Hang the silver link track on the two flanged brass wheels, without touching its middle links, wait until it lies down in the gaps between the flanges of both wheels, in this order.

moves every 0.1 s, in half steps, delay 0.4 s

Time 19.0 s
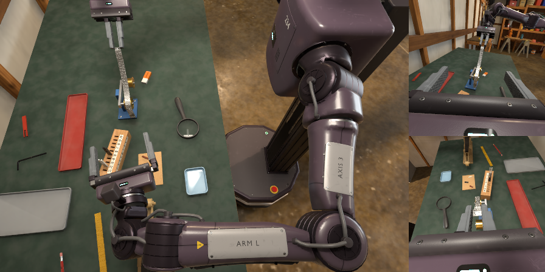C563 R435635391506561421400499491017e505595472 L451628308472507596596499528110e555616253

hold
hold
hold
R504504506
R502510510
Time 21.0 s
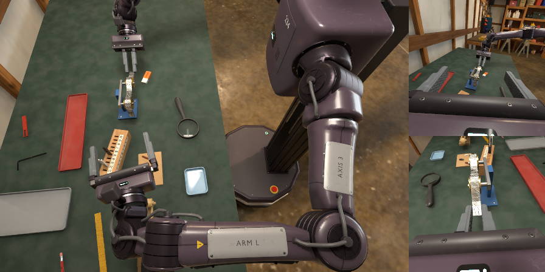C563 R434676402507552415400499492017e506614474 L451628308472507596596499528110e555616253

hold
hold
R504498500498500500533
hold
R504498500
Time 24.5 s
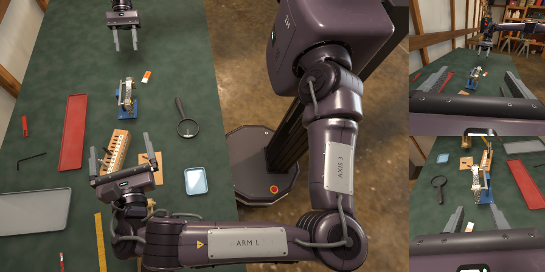C563 R433658413507557418400500491050e507603477 L451628308472507596596499528110e555616253

hold
hold
hold
hold
hold
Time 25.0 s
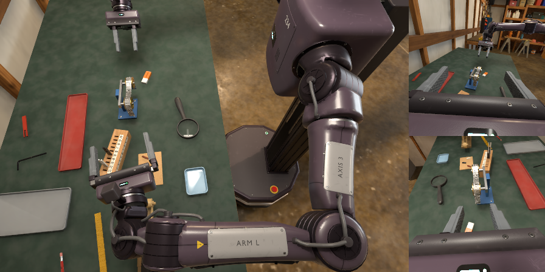C563 R433658413507557418400500491050e507603477 L451628308472507596596499528110e555616253

hold
hold
hold
hold
hold
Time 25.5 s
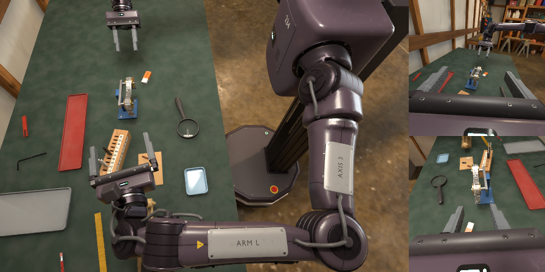C563 R433658413507557418400500491050e507603477 L451628308472507596596499528110e555616253

hold
hold
hold
hold
hold
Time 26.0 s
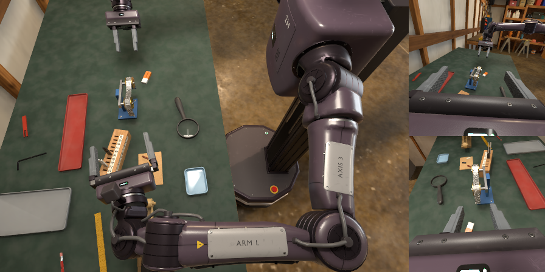C563 R433658413507557418400500491050e507603477 L451628308472507596596499528110e555616253

hold
hold
hold
hold
hold
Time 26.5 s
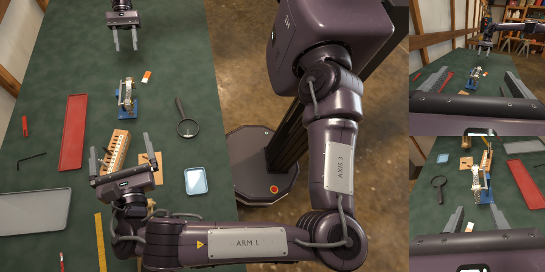C563 R433658413507557418400500491050e507603477 L451628308472507596596499528110e555616253

hold
hold
hold
hold
hold
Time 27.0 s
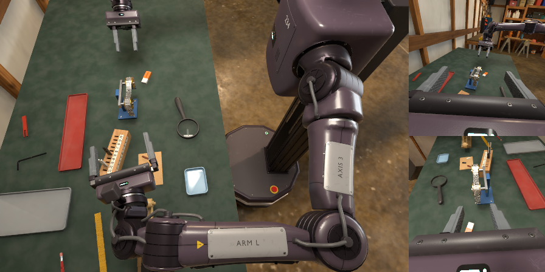C563 R433658413507557418400500491050e507603477 L451628308472507596596499528110e555616253

hold
hold
hold
hold
hold
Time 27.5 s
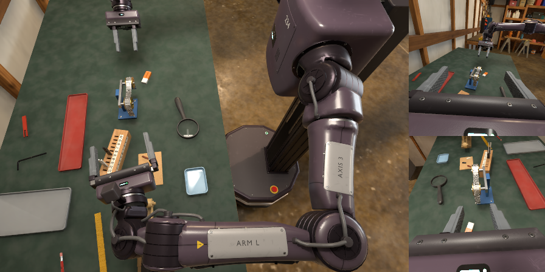C563 R433658413507557418400500491050e507603477 L451628308472507596596499528110e555616253

done
